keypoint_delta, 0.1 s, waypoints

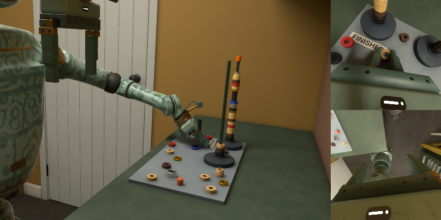R -159 68 534, 0 100 0, -28 0 -96, 110. L 185 399 1132, 73 68 -9, -12 0 -99, 26. Base. Camera 428, 1 24 97, 100 -6 0

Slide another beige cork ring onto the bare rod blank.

R500500500 L500493499502500510499501490 B500500500
